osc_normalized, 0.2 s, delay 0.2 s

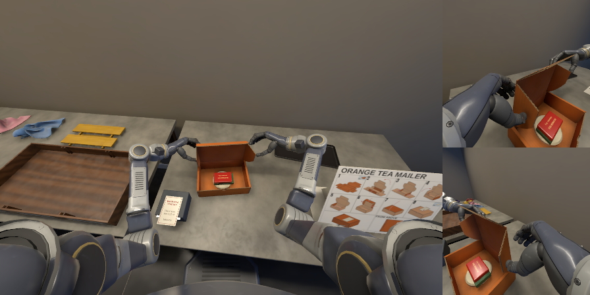R 527 -156 989, -13 71 -69, 84 44 30, 48, tips 15 16 124, 21 78 125, 4 78 125, -13 79 122, -28 81 109. L 511 110 974, -7 -73 -69, -91 33 -26, 47, tips 15 -16 125, 21 -78 125, 4 -78 125, -13 -78 122, -27 -80 109. Base. Head 0 52. Camera 109 0 1524, 62 0 -78, 0 -100 0

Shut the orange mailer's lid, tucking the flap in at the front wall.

[-0.008, 0.094, -0.009, 0.003, 0.008, 0.006, 0.01, 0.000, 0.000, 0.000, 0.000, 0.000, 0.000, 0.000, 0.000, 0.000, 0.000, 0.000, 0.000, 0.000, 0.000, 0.000, -0.003, 0.000, 0.001, 0.000, 0.000, 0.000, 0.04, -0.001, -0.007, -0.007, 0.000, 0.000, 0.000, 0.000, 0.000, 0.000, 0.000, 0.000, 0.000, 0.000, 0.000, 0.000, 0.000, 0.000, 0.000, 0.000, 0.000]
